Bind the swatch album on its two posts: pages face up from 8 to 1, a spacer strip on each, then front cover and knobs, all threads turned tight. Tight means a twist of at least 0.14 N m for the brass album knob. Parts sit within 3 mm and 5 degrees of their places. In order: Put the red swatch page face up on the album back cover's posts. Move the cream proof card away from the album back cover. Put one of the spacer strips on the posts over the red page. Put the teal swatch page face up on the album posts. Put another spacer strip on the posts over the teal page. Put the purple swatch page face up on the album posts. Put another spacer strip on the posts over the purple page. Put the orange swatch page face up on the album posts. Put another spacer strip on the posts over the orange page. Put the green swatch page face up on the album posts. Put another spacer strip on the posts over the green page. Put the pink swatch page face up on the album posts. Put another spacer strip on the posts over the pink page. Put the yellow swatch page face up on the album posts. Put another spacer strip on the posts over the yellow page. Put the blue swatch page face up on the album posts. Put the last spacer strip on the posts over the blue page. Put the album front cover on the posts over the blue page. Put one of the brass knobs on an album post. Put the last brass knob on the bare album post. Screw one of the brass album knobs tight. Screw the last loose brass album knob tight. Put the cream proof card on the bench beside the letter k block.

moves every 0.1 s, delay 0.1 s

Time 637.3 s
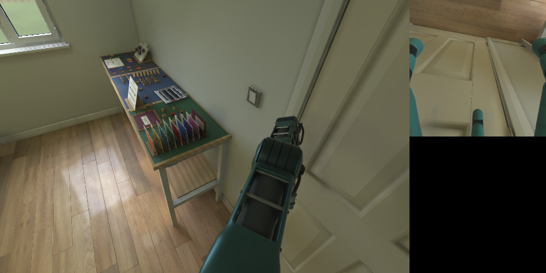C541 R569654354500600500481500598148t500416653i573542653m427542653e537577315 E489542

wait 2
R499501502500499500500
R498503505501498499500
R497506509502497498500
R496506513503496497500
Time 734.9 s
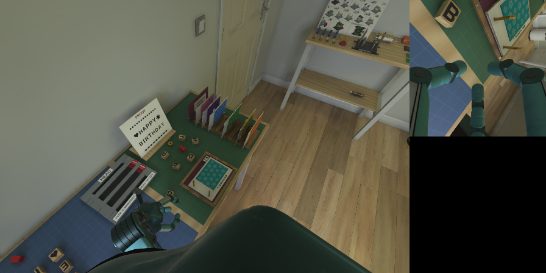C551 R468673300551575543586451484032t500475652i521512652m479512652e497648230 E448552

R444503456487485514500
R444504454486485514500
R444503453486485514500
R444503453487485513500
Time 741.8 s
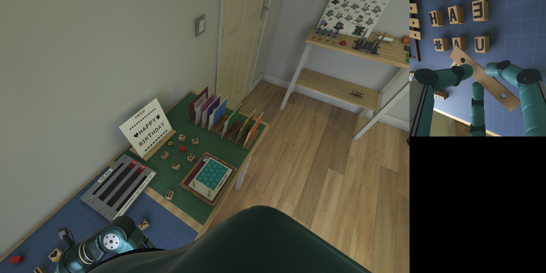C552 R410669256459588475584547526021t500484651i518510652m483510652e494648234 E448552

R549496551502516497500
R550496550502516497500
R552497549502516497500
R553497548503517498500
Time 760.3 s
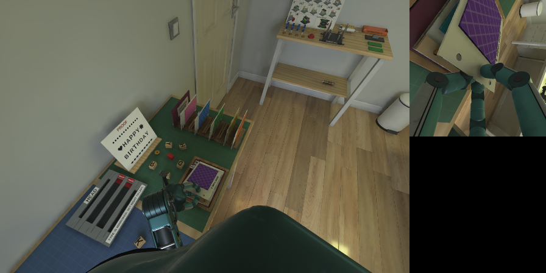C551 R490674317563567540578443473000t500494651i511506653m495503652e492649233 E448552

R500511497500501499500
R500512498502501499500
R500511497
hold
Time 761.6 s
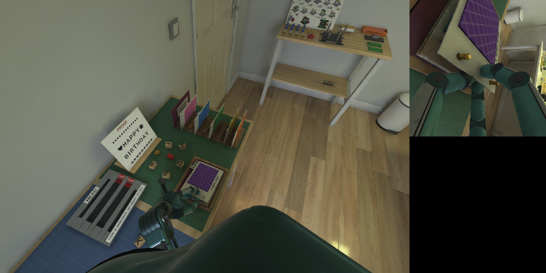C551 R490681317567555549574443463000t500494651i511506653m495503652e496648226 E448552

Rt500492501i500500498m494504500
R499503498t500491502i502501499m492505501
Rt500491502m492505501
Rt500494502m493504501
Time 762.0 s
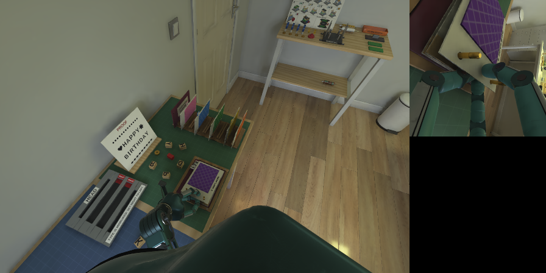C552 R490683317567555549574443464008t500489651i514508653m491505651e497647225 E448552

R498501498t500494503m497502501
R498501495t500494503m500500501
R496500490t500493503m501499500
R494497486t500490503i502501500m499501500
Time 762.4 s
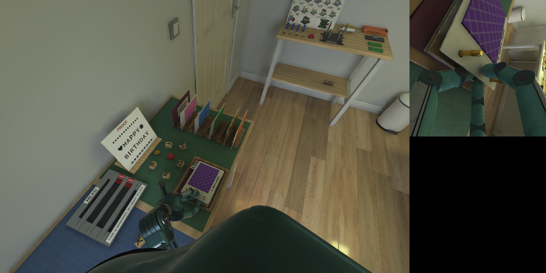C551 R489682316567556549574443464014t500488651i514508652m485509653e497647225 E448552

R494488485t500488503i503502500m497501500
R490478489500499501500t500497500i502501500m498501500
R469478497501493506500t500497499i506503500m494503500
R445483505501488512500
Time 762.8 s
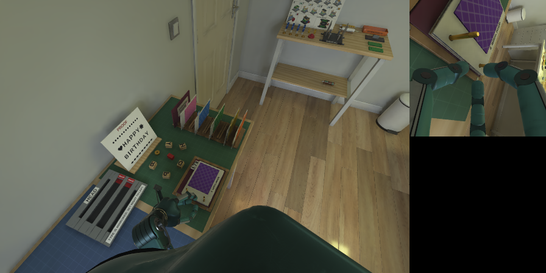C551 R486678310566557549575443465023t500477654i516509652m484509653e500647224 E448552

R432491508500486515500t500498499i505503500
R429497508498485515500
R428501505497485514500
R428501500497485513500
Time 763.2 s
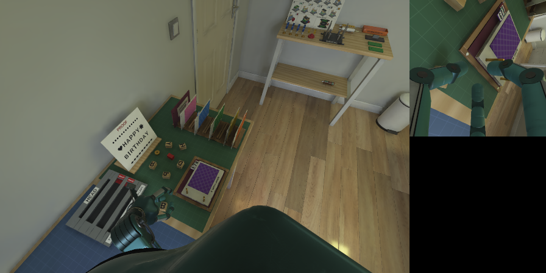C552 R460673312544568559589459481031t500476653i521512652m479512653e496648232 E448552

R429500495496485513500
R430499490495485513500
R431498484494485512500
R432497478494485512500
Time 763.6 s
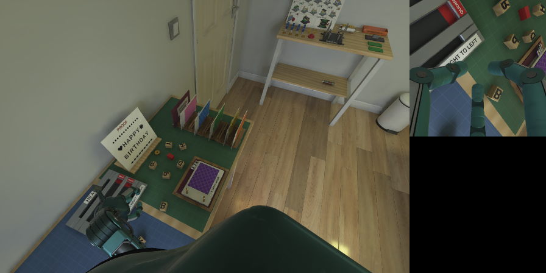C551 R430674311518577562597475502032t500476652i521512652m479512653e487649240 E448552

R434496471493485511500
R437495466492485511500
R442495460492484510500
R446495455491484509500
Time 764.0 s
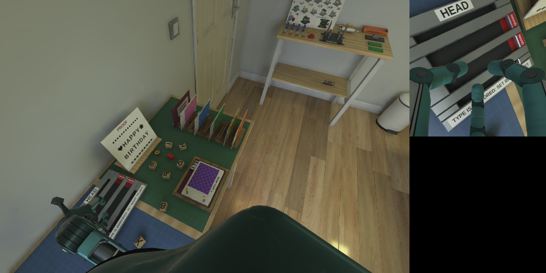C552 R402672299494583555597491524032t500476652i521512652m479512653e477648244 E448552

R450496449490484508500
R454497445489485508500
R460499441489485507500
R466500438488485505500
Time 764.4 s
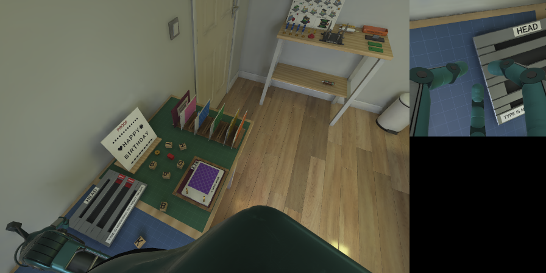C552 R380670277473588540589507545032t500476652i521512652m479512653e470646244 E448552

R472501435488485504500
R477501433487485504500
R484503431487485502500
R489503430487485501500
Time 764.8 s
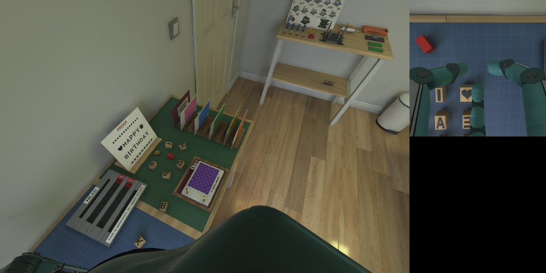C551 R367671249462591518577521561032t500476652i521512652m479512653e465645241 E448552

R495503429486486500500
R500504429486487499500
R505505430486487498500
R509505430486487498500
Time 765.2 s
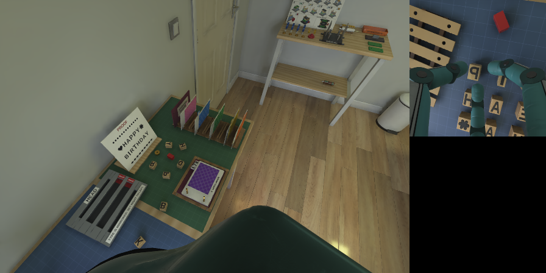C551 R365672219461592493563533570032t500476652i521512652m479512653e462644237 E448552

R513505431486488497500
R514506434486489495500
R511507451489492496500
R506506471493495497500
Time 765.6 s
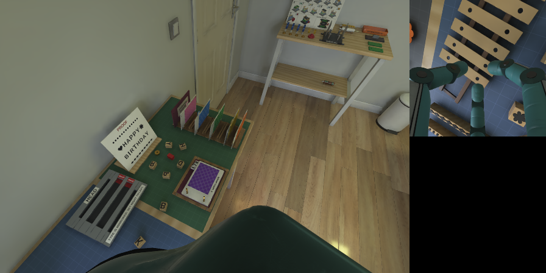C551 R370674189469590469553544573032t500476652i521512652m479512653e461644232 E448552

R503504488
hold
R500500501
hold
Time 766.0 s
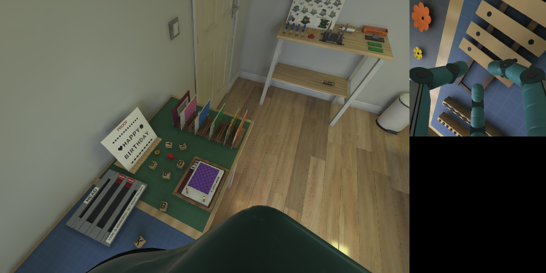C551 R372676181473588462551547572032t500476652i521512652m479512653e460643231 E448552

hold
hold
R495512495
R491522491
R492522492
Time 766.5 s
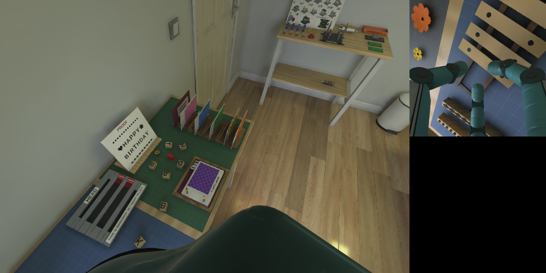C552 R371677181473588462551547572032t500476652i521512652m479512653e460643231 E448552

R496514495
R501507497
R503502497
R506501496
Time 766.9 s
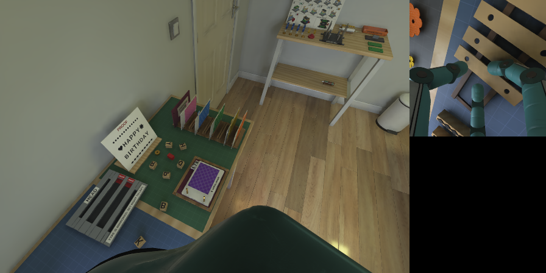C551 R369684178473588462551547572032t500476652i521512652m479512653e458642230 E448552

R506500496
hold
R499500500
R498502501
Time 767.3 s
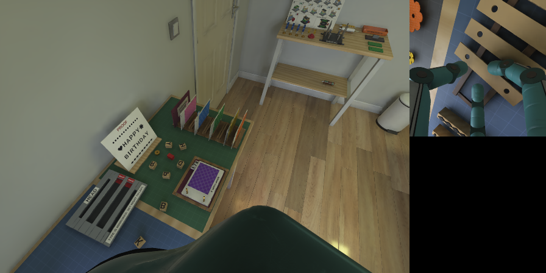C551 R371684177473588462551547572032t500476652i521512652m479512653e459643229 E448552

R499504501
R500504500
R501504500
hold
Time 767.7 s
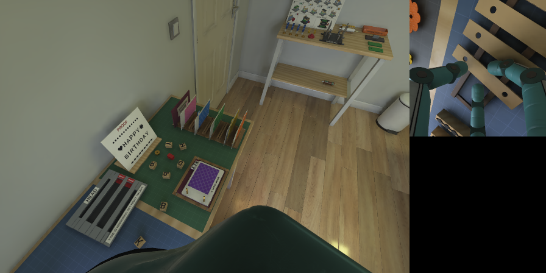C552 R371685177473588462551547572032t500476652i521512652m479512653e459643229 E448552

hold
hold
Rt500505500i496498500m505497500
hold
Ri496498500m504498500
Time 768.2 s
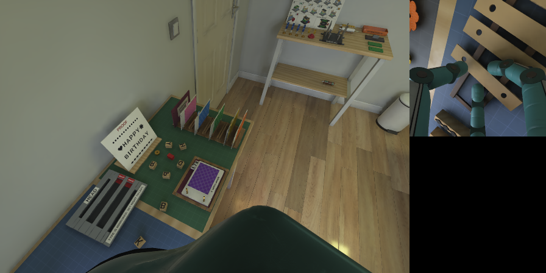C551 R371686177473588462551547572031t500477652i521512652m480512653e459643229 E448552

Rt500502499i498499499m503498498
Rt500503498i495497497m505497496
Rt500501500i497498500m501499499
Rt500500501
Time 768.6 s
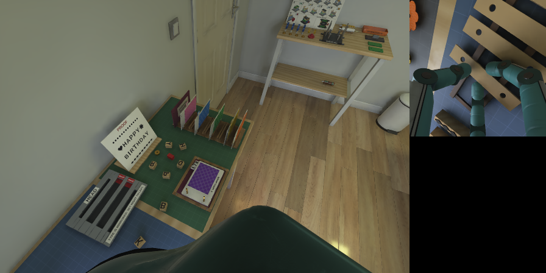C551 R371686177473588462551547572023t500482652i519511652m483510652e459643229 E448552

Ri497498500
Ri496498499m502499500
hold
R500498500m503498500
